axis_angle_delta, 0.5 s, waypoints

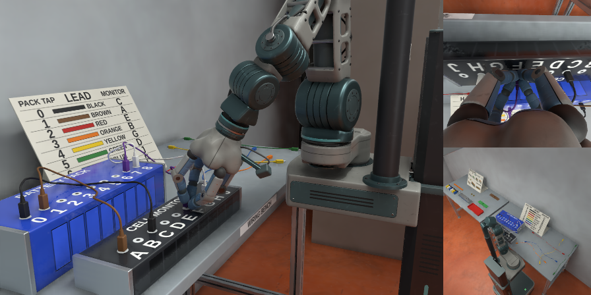R 278 398 78, 47 7 -88, 59 72 37, 3, tips 0 -5 156, 11 0 158, 0 17 155, -17 0 155. Base. Camera -119 1043 360, 45 -87 -23, -89 -46 -1

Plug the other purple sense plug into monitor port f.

position: 0.1 0.1 -0.2; rotation: 0.04 1.00 -0.01 2.3; gripper: 0.0; thumb: 0.0 2.1 -1.5; index: -3.3 0.0 -2.5; middle: 0.0 -2.8 -1.8; ring: 2.7 0.0 -1.8
base: 0.0 0.0 0.0
